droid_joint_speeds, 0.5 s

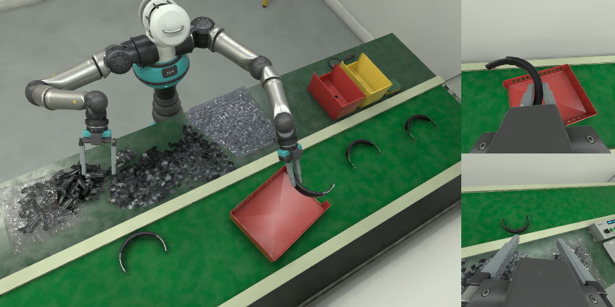R joints 37 86 -12 130 61 -94 54, 396 -394 313, 62 -35 -71, -37 -92 13, 80. L joints 92 28 -87 49 -107 51 -152, 714 212 249, 71 -4 -70, 0 -100 6, 18. Torso joints 187. Camera 979 -338 1354, -38 31 -87, 49 87 10

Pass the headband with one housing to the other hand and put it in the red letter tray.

[0.03, 0.00, -0.03, 0.00, 0.00, 0.00, 0.00, 0.00, 0.00, 0.00, 0.00, 0.01, 0.00, 0.00, 0.00, 1.00, -0.097]
